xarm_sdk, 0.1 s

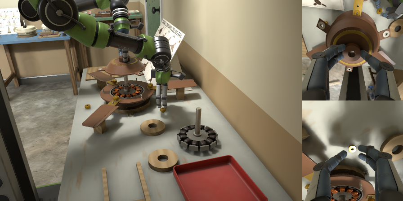R 557 -87 44, -2 -4 -100, -41 -91 5, 26, tips 0 -22 145, 12 21 147, -12 22 147. L 432 28 210, 1 3 -100, -4 -100 -3, 33, tips 0 25 145, 12 -24 146, -12 -25 146. Base. Camera 312 -995 526, 19 87 -45, 97 -23 -4
right.set_servo_cartesian([557.3, -87.1, 44.2, 177.3, 0.3, -24.4])
right.set_gripper_position(178)
right.move_thumb(0.0, -22.2, 145.1)
right.move_index(11.5, 21.1, 146.6)
right.move_middle(-11.5, 21.5, 146.6)
left.set_servo_cartesian([432.1, 27.6, 210.1, -178.2, -0.4, -2.5])
left.set_gripper_position(220)
left.move_thumb(0.0, 25.4, 144.9)
left.move_index(11.5, -23.8, 146.3)
left.move_middle(-11.5, -25.0, 146.0)
base.move(0.0, 0.0, 0.0)

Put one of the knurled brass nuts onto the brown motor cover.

right.set_servo_cartesian([557.5, -87.0, 43.9, 177.3, 0.1, -24.4])
right.set_gripper_position(182)
right.move_thumb(0.0, -22.5, 145.2)
right.move_index(11.5, 21.5, 146.7)
right.move_middle(-11.5, 21.9, 146.9)
left.set_servo_cartesian([431.8, 24.1, 189.6, -178.6, -0.5, -2.8])
left.set_gripper_position(121)
left.move_thumb(0.0, -5.6, 131.0)
left.move_index(11.5, 1.9, 135.5)
left.move_middle(-11.5, 0.0, 136.9)
base.move(-0.1, -0.1, 0.0)
